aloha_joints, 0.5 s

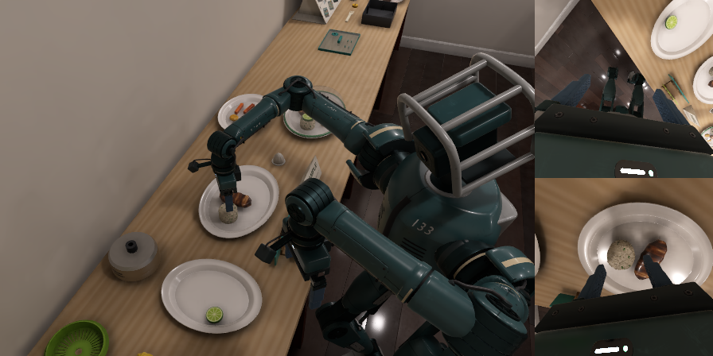R joints 111 69 -113 101 -83 86 34, 441 -380 81, 0 0 -100, -7 -100 0, 66. L joints 135 25 -103 90 -50 98 -117, 407 88 316, 0 0 -100, 0 -100 0, 110. Torso joints 357. Base. Camera 633 521 1039, -24 -68 -69, -94 33 0
[2.352, 0.440, -1.799, 1.570, -0.872, 1.703, -2.047, 1.00, 1.938, 1.206, -1.972, 1.760, -1.455, 1.495, 0.596, 0.60, 0.357, 0.000, 0.000, 0.000]

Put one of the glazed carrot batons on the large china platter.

[2.351, 0.441, -1.800, 1.573, -0.873, 1.701, -2.046, 1.00, 2.088, 1.307, -1.962, 1.644, -1.438, 1.676, 0.565, 0.60, 0.358, 0.000, 0.000, 0.000]
